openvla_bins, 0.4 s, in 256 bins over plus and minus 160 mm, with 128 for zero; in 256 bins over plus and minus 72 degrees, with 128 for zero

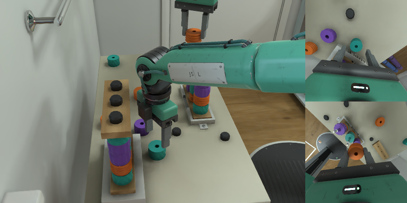R 122 -204 896, 1 80 59, -90 -24 35, 46. L 12 88 797, 2 81 59, 57 48 -67, 64. Base. Camera 616, -2 -80 -59

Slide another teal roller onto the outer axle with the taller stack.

138 136 117 128 128 128 84 128 141 138 128 128 128 149 128 128 128
